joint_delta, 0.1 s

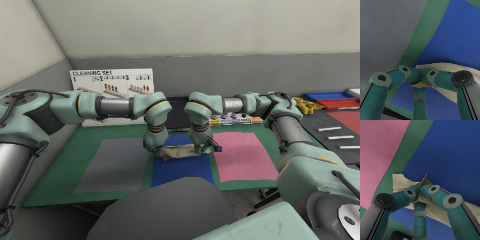R joints 81 43 -79 132 -140 134 144, 361 -201 47, -3 -13 -99, 26 96 -14, 0, tips 0 -8 149, 7 4 149, -7 4 149. L joints 96 8 -98 106 -122 109 18, 411 -11 49, 3 14 -99, 71 -70 -7, 0, tips 0 8 143, 5 -3 142, -8 -5 142. Torso joints 262. Base. Head -17 43. Camera 105 -26 503, 70 -22 -68, -30 -96 0

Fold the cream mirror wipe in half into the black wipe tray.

R526501507486521510476544t500531478i464478466m536479466 L519499508486517510484513t500482488i479512482m522513482 B500500500 E500500
